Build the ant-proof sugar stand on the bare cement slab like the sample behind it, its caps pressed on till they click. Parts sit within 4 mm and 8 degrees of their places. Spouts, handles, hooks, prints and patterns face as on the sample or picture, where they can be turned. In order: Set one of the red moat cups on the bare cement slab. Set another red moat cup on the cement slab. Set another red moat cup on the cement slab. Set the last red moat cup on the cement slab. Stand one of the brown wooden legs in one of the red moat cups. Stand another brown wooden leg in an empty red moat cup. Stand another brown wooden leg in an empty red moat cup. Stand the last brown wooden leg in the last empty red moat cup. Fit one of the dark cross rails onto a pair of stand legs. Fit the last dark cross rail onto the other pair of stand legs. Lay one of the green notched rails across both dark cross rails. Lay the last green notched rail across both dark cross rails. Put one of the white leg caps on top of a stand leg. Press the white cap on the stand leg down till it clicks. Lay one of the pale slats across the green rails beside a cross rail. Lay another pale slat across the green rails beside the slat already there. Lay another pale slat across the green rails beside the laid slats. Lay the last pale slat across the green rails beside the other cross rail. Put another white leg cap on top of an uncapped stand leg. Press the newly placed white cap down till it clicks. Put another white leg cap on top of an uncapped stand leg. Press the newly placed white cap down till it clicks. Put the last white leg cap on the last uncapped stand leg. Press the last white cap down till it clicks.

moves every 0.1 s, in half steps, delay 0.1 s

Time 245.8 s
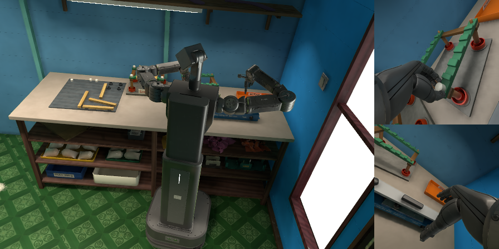C536 R615725671500600500522500598081t513490603i518589604m503590605r489590602l476588586e648692583 L518754734500600500461500408021t512479605i518446606m503446605r490452602l477451591e442713677

L489462498t500511500i500487500m500487500r500485500l499485501
L467462491t500509499
L443472485r500490500l500489500
L413490476r500493500l501493499
L389506472500498500500t501500500i499500499e408496449
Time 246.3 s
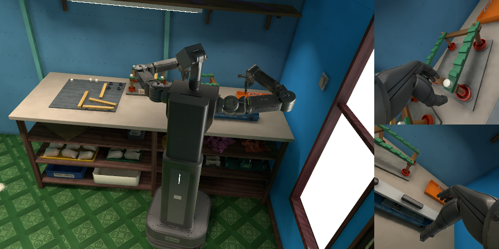C536 R615725671500600500522500598081t513490603i518589604m503590605r489590602l476588586e648692583 L510747732500600500461500408044t512489604i518432606m503433605r490435602l476432592e434710674

L374518467
L370526466
L369528465
L369530467500498500500
L369530467
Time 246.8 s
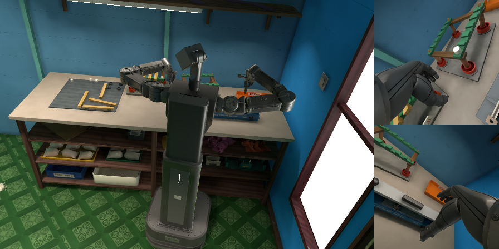C536 R615725671500600500522500598081t513490603i518589604m503590605r489590602l476588586e648692583 L486752726500600500462500408044t513489604i517433605m503432605r490432602l477430591e417710662

L370530466
L370528466499498501500
L370530466
L370530466
L372530467500498500500
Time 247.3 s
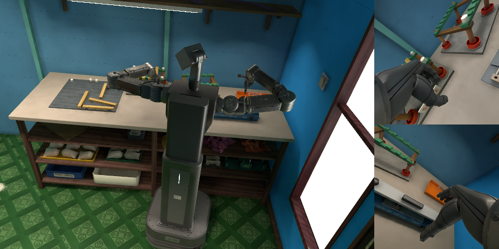C536 R615725671500600500522500598081t513490603i518589604m503590605r489590602l476588586e648692583 L458758720500600500463500407044t513489604i517433605m503432605r490432602l477430591e402709642

L370528466
L369528467500496500500
L369528467
L370530469
L372530467
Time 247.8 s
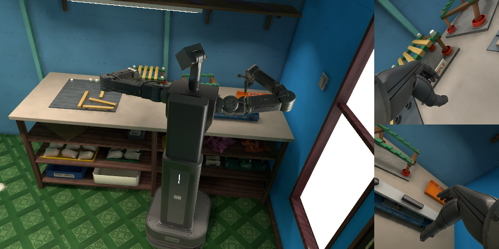C536 R614725671500600500522500598081t513490603i518589604m503590605r489590602l476588586e648692583 L428765712501600500465500406044t513489604i517433605m503432605r490432602l477430591e394704623

L372528467501498501500e490492455
L370528466
L370528466
L370528466499498501500
L372530467
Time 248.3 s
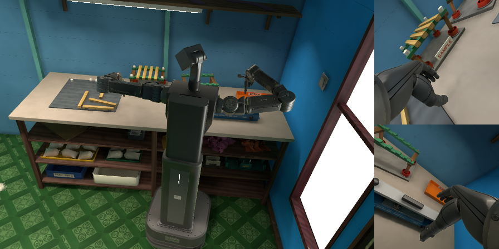C536 R614725671500600500522500598081t513490603i518589604m503590605r489590602l476588586e648693583 L403771706501600500466501406044t513489604i517433605m503432605r490432602l477430591e393703616

L374530467
L380530470501498501500
L400530475
L423530480
L450528486
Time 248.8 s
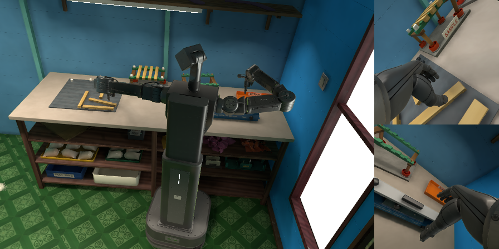C536 R614725671500600500522500598081t513490603i518589604m503590605r489590602l476588586e648693583 L376779700501600500467500406044t513489604i517433605m503432605r490432602l477430591e393705617

L471526492
L487516493
hold
hold
hold
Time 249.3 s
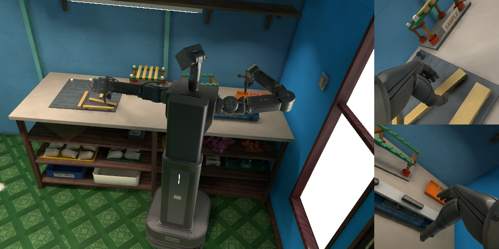C536 R614725671500600500522500598081t513490603i518589604m503590605r489590602l476588586e648693583 L373782699501600500467500406044t513489604i517433605m503432605r490432602l477430591e393706619

hold
hold
hold
L503498500
L504498498
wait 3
L501512499t500494500i500505500m500505500r500505500l500507500
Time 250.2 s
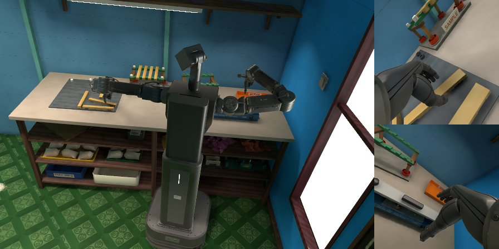C536 R614725671500600500522500598081t513490603i518589604m503590605r489590602l476588586e648693583 L373782699500600500467500406044t513489604i517433605m503432605r490432602l477430591e393706619

L500526500
L500530500m500505500r500505500
L501524499t500496500i500504500m500505500r500505500l500506500
L501514499t500496500i500504500m500505500r500505500l500506500
Li500504500m500505500r500505500l500506500
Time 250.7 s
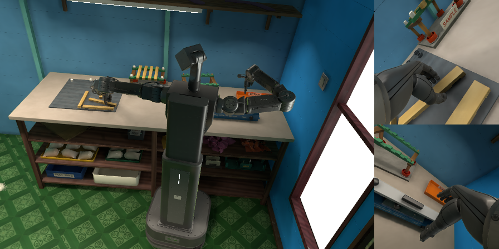C536 R614725671500600500522500598081t513490603i518589604m503590605r489590602l476588586e648693583 L373787699500600500467500406033t513483604i517438605m503438605r490438602l477438591e394708622

Lt500496500i500504500m500505500r500505500l500505500
Lt500496500i500504500m500505500r500505500l500505500
Li500504500m500505500r500505500l500504500
Lt499496500i500504500m500505500r500505500l500505500
Lt499501500i500504500m501500500r500505500l500504500
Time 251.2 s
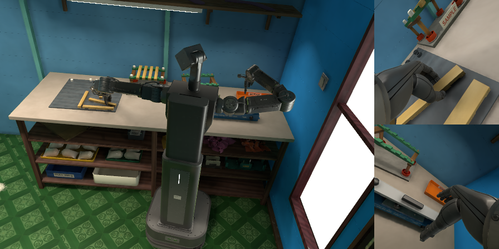C536 R614725671500600500522500598081t513490603i518589604m503590605r489590602l476588586e648693583 L373788699500600500467500406021t513479605i517445605m503446606r490446602l477447591e394708622

Li500502501r500503500l500504500
Lt500494499i500501500m500502499r500501500l500501500
Lt501487497i500502499m500504499r500501499
Lt501488497i500503498r500502499
Li500505498m500504499r500503499l500501500
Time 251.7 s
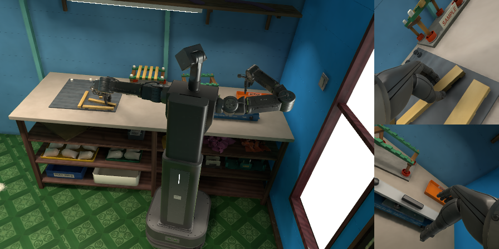C536 R614725671500600500522500598081t513490603i518589604m503590605r489590602l476588586e648693583 L373788699500600500467500406020t513478605i517446606m503447605r489448603l477450591e394708622

Lt500491498i500506498
Lt499491498
hold
hold
L504480498
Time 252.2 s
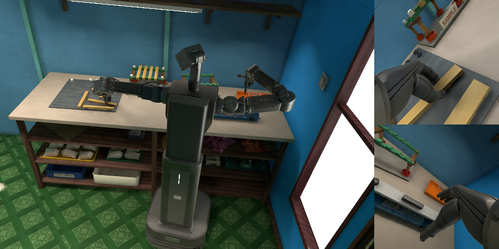C536 R614725671500600500522500598081t513490603i518589604m503590605r489590602l476588586e648693583 L373788699500600500467500406019t514478604i517446605m503448605r489449602l477451591e394708622

L508462500
L523444505500502500500
L543436510500506500500
L568430518500512500500
L590426524500516500500
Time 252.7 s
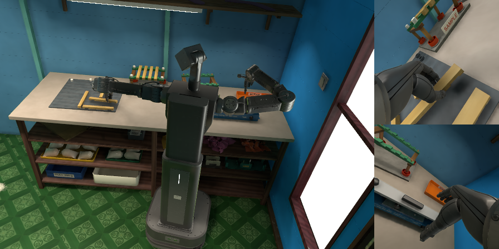C536 R614725671500600500522500598081t513490603i518589604m503590605r489590602l476588586e648693583 L376781700500600500466500406019t514478605i517446605m503447605r489449602l477451591e393706618

L606426528500520500500t498490497i500505499
L613426529500522500500
L614428530500524500500
L614430530500524500500
L614430530501524499500
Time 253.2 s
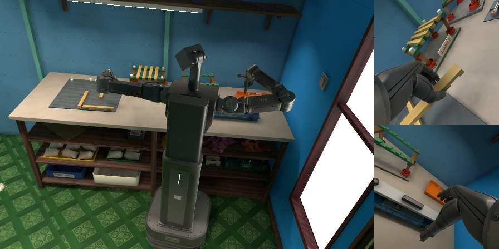C536 R614725671500600500522500598081t513490603i518589604m503590605r489590602l476588586e648693583 L397765706500600500453500412019t513478604i518446605m503447605r489449602l477451591e393703616

L616430532501524499500
L616430532501526499500
L616434532500528500500
L618444532500528500500
L623454533500530500500e524510574
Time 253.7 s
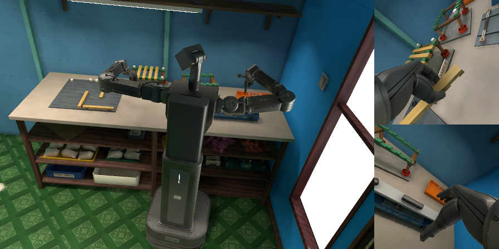C536 R614725671500600500522500598081t513490603i518589604m503590605r489590602l476588586e648693583 L424750714499600500436500423019t513478604i518446605m503447605r489449602l477451591e395705627

Re499496501 L627468534501530499500e529506580
L631480535501532499500t498490498i500504499m500504498r501503499e535504585
L631488535501532499500e542506589
L631494535500532500500e550506590
L631496535500532500500
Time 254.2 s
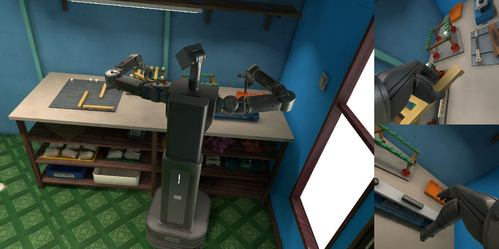C536 R614725671500600500522500598081t513490603i518589604m503590605r489590602l476588586e648692583 L451745722500600500420500440019t512479604i518447605m503448605r490449602l477451591e403706644

L631496535500530500500
L631496535501530499500
L631496535501530499500
L631496535501530499500
L633496534501530499500e599502579
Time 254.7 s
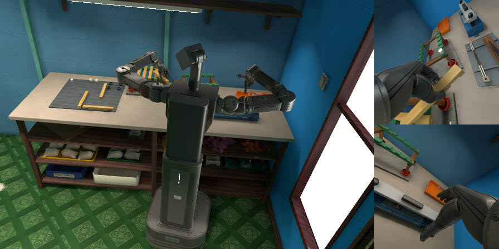C536 R615725671500600500522500598081t513490603i518589604m503590605r489590602l476588586e648692583 L479744731500600500409500460019t512479605i518447605m503448605r490449602l477451591e419708664

L633496534501530499500e607498573
L631496535503528500500e617498568
L631498535501526501500e629496564
L631498535501526501500e640494555
L627502534501524499500t500489498r500502499
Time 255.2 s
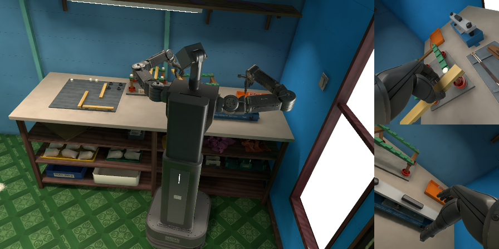C536 R615725671500600500522500598081t513490603i518589604m503590605r489590602l476588586e648692583 L508744739500600499402500480019t512479605i518447605m503448605r490449602l477451591e444707678

L620510533501522499500
L593526524501516499500
L563538515503512500500
L531540507
L511536502
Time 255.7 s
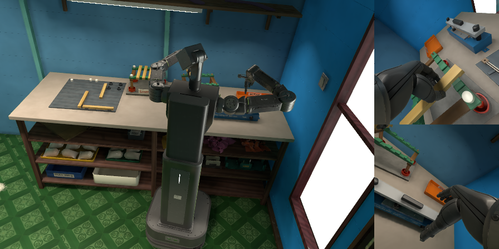C536 R615725671500600500522500598081t513490603i518589604m503590605r489590602l476588586e648692583 L528747744500600499400500493019t513478605i518447605m503448605r490449602l477451591e466708682

L500522500
hold
hold
hold
hold
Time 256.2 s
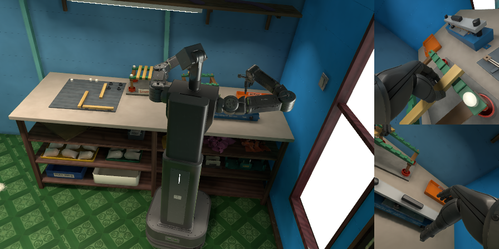C536 R615725671500600500522500598081t513490603i518589604m503590605r489590602l476588586e648692583 L530752745500600500400500494019t513478605i518447605m503448605r490449602l477451591e470710682

hold
hold
L493498496
hold
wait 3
L500502497506498503500
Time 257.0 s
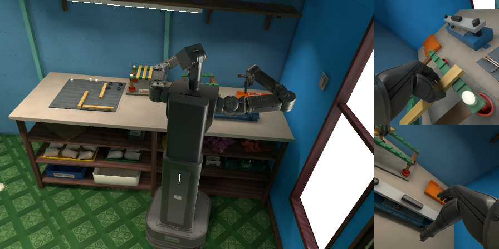C536 R615725671500600500522500598081t513490603i518589604m503590605r489590602l476588586e648692583 L529752745500600500400500494019t513479605i518447605m503448605r490449602l477451591e469710682

L501506496510498507500
L501512496510498507500
L498514496
L497514497
L497510497
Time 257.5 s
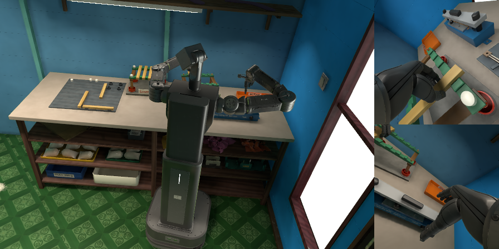C536 R615725671500600500522500598081t513490603i518589604m503590605r489590602l476588586e648692583 L530755745497600505400497493019t513478605i518447605m503448605r490449602l477451591e467711682

L499506499
hold
hold
hold
L497492497
L497484497
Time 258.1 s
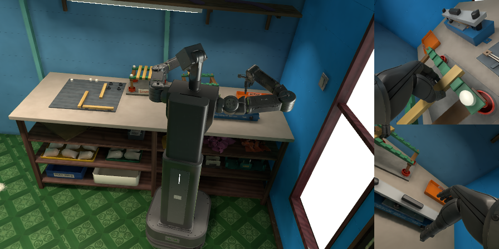C536 R615725671500600500522500598081t513490603i518589604m503590605r489590602l476588586e648692583 L530755745497600505400497493019t513479605i518447605m503448605r490449602l477451591e467711682

L497482500494502497500
L497486497490504496500t499489497i500503499m501504499r500501500
hold
L498500496
L499506499
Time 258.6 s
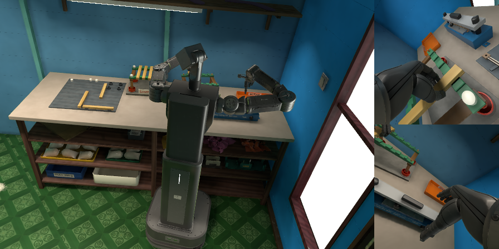C536 R615725671500600500522500598081t513490603i518589604m503590605r489590602l476588586e648692583 L530753745498600501400498495019t513478605i518446605m504447605r489448602l477451591e470710682

L497512497
L497512497
L497510497
L497506497
hold
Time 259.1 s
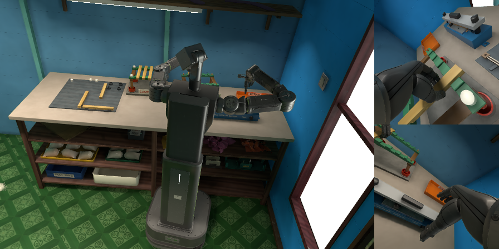C536 R615725671500600500522500598081t513490603i518589604m503590605r489590602l476588586e648692583 L530755745498600501400498495019t513478605i518446605m504447605r489448602l477451591e470711682

hold
hold
L497500497t499492498m500504498
Lt500497500i500501500m500501500r500501500
Lt500501500i500499500m500499500r500499500l500499500
Lt500501500i500498500m500498500r500498500l500498500
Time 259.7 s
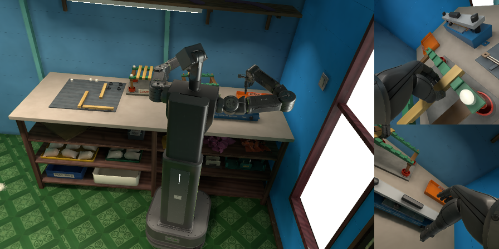C536 R615725671500600500522500598081t513490603i518589604m503590605r489590602l476588586e648692583 L530756745498600501400498495021t513479605i518445605m504447606r489448603l477451591e470712682

L497494497t500502500i500498500m500498500r500497500l500497500
L497486497t500502500i500497500m500497500r500497500l500497500
L494470495t500505500i500494500m500493500r500493500l500493500
L487458493t500509500i500489500m500488500r500490500l500483500
L464454486499494499500m500489500r500490500e449480499
L440458476499488499500r500491500l500488500e412482494
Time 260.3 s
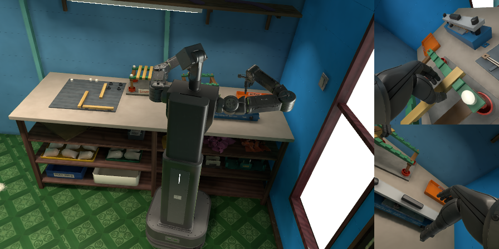C536 R615725671500600500522500598081t513490603i518589604m503590605r489590602l476588586e648692583 L529752745498600501400498495033t513484605i518439605m504439605r489441603l477442592e469710682

L407470465499482499500e372492481
L385482456500478500500e356496469
L370496449500474500500e350500455
L365506448499470499500
L365516448499468499500
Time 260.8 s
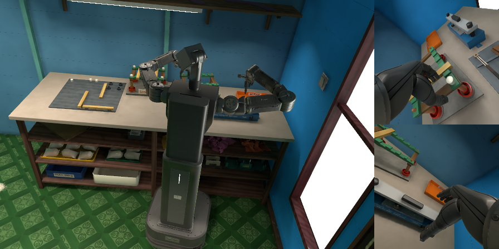C536 R615725671500600500522500598081t513490603i518589604m503590605r489590602l476588586e648693583 L508747737498600501402498480045t513489605i518433605m504432606r489432602l477430592e436708675

L367522449499468499500t500499500
L367528449499468499500
L367528449499468499500
L367528449499466499500e409494410
L368528450499466501500
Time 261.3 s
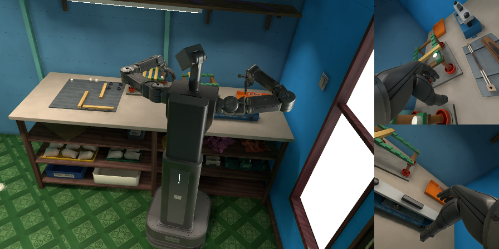C536 R615725671500600500522500598081t513490603i518589604m503590605r489590602l476588586e648693583 L482751728499600501409500459044t513489605i518433605m504432606r489432602l477430592e416710661

L368528450499466501500
L370530452500466500500
L368530450500464500500
L368528450500464500500
L368528450499464499500
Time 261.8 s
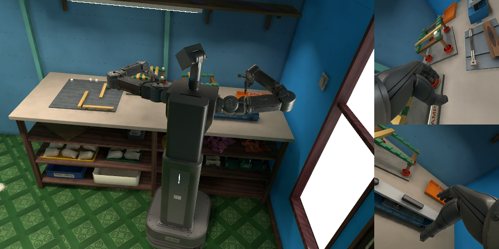C536 R615725671500600500522500598081t513490603i518589604m503590605r489590602l476588586e648692583 L452758717499600501424500435044t513489605i518433605m504432606r489432602l477430592e398707635

L371528450497464500500
L371528450499464501500
L370526452500466500500
L370526452500466500500
L368528450500466500500
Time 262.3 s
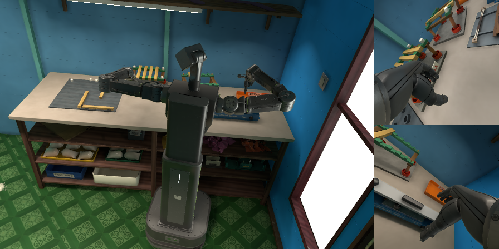C536 R614725671500600500522500598081t513490603i518589604m503590605r489590602l476588586e648692583 L427764708500600500441500419044t513489605i518433605m504432606r489432602l477430592e394704620

L368528450500466500500e494488439
L368528450500466500500e495498446
L370528452499466501500e499498455
L371528450500468503500
L371528450500470503500
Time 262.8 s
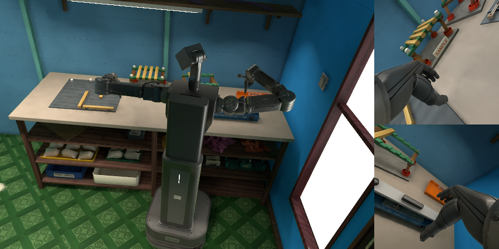C536 R614725671500600500522500598081t513490603i518589604m503590605r489590602l476588586e648692583 L398770698501600500463500407044t513489605i518433605m504432606r489432602l477430592e392701607

L371528450501470501500
L371528450500470500500
L377530453500472500500
L395530459499478501500
L420530469500484503500
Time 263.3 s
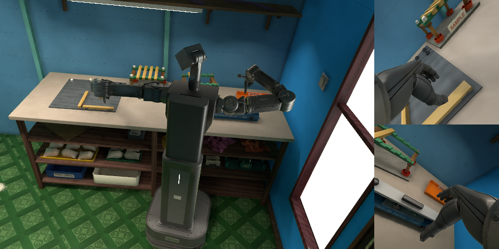C536 R614725671500600500522500598081t513490603i518589604m503590605r489590602l476588586e648692583 L371776688501600500484500401044t513489605i518433605m504432606r489432602l477430592e392703603

L447528478500490503500
L468524487
L484516493
hold
L500502497
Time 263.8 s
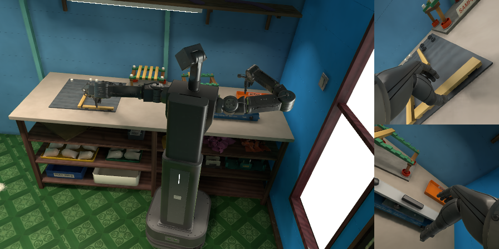C536 R614725671500600500522500598081t513490603i518589604m503590605r489590602l476588586e648692583 L359782683500600500492500400044t513489605i518433605m504432606r489432602l477430592e392707605

hold
hold
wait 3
L504498498
L506498500
hold
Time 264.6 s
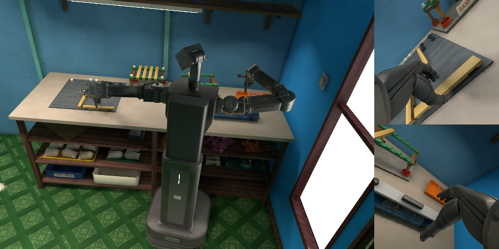C536 R614725671500600500522500598081t513490603i518589604m503590605r489590602l476588586e648692583 L359783683500600500492500400044t513489605i518433605m504432606r489432602l477430592e392707605

hold
hold
L503512497500498500500t500498500i500501500m500502500r500502500l500502500
L501524499t500495500i500505500m500505500r500505500l500505500
L501528499m500505500r500505500l500505500
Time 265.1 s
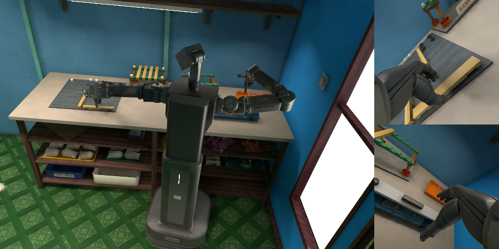C536 R614725671500600500522500598081t513490603i518589604m503590605r489590602l476588586e648692583 L360784683500600500493500400042t513488605i518433605m504433606r489433603l477431592e392707605

L501524499t500495500i500505500m500505500r500506500l500505500
Lt500495500i500505500m500506500r500506500l500505500
Lt500495500i500505500m500505500r500506500l500505500
Lt500495499i500505500m500506499r500506500l500505500
Lt500494499i500505500m500506499r500506500l500505500
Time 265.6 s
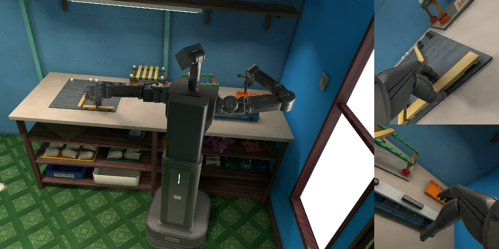C536 R614725671500600500522500598081t513490603i518589604m503590605r489590602l476588586e648692583 L360788683500600500493500400025t513480605i518442605m504442605r489443603l477440592e392708607

Lt500495500i500505500m500505500r500506500l500505500
Li500505500m500504500r500506500l500505500
Lt500499500i500501500m500499500r500504499l500505500
L500496497t500494498i500502499m500500499r500502499
L500480497t500490497i500503499m500501499r500502499
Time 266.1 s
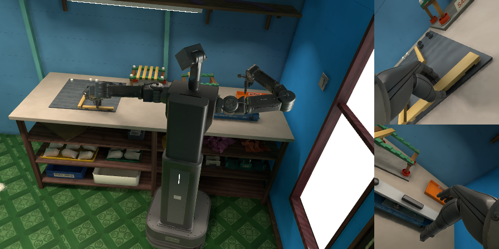C536 R614725671500600500522500598081t513490603i518589604m503590605r489590602l476588586e648692583 L360788683500600500493500400021t513479605i518445606m504446605r489448603l477447592e392708607

L500460497r500501500
L501434499t500490498i500505499m500503500l500502500
L501412499i500506499r501502499
L501390499r501503499
L501372499
